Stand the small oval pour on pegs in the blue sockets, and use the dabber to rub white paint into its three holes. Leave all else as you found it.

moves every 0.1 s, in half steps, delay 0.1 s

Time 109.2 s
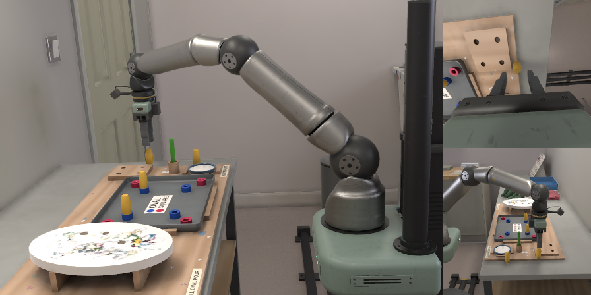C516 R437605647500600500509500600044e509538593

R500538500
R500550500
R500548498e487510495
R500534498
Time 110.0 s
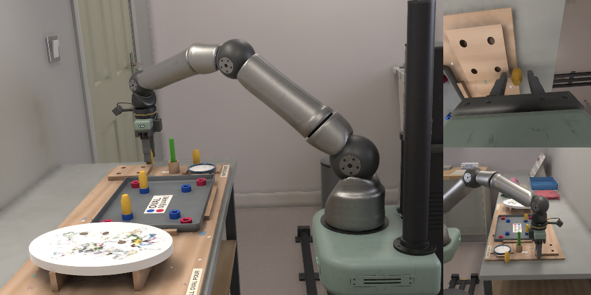C516 R438618647500600500509500600044e507540592

hold
R500500500500500500460
R500500500500500500460
R500500500500500500472
hold
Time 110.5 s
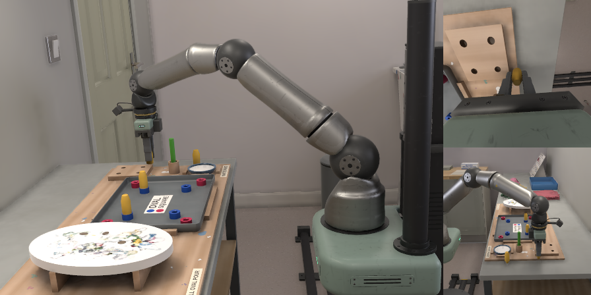C516 R438618647500600500509500600021e507540592

R500490500
R500476500
R503454492
R510434479
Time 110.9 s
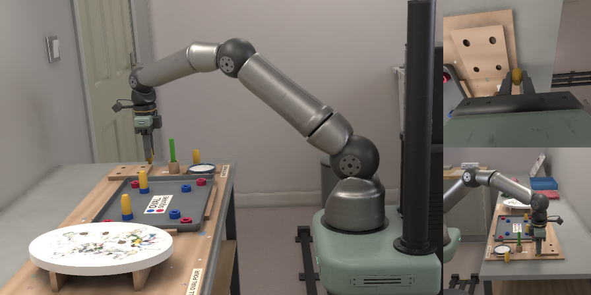C516 R438614647500600500510500600020e507539592

R522436456
R535460430
R544482411
R547492405
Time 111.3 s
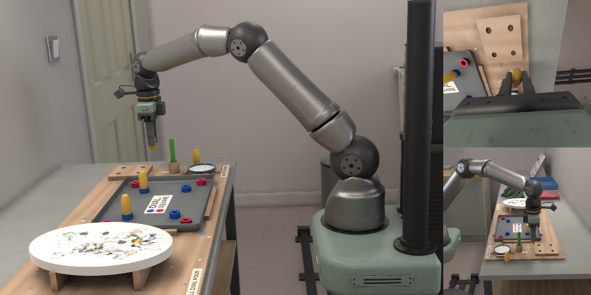C516 R444603635499600500510500600020e514529585

R547498405
R547500405
R547500405
R547498405
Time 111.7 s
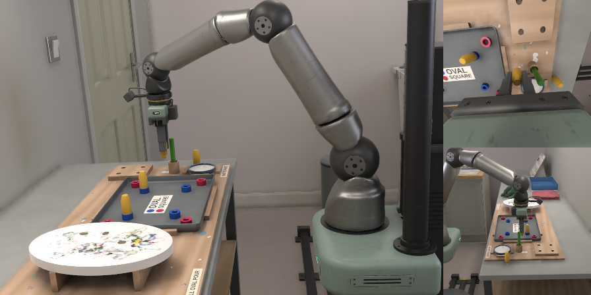C516 R454603614499600500509500600020e528518573

R545500403
R547500403
R544508413
R535524428
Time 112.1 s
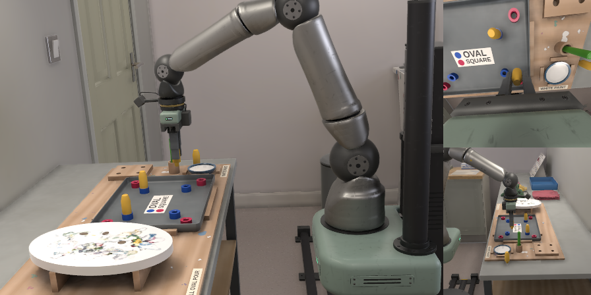C516 R465603593499600500509500600020e542510565

R523534450
R512528475
R503518494
R500510498
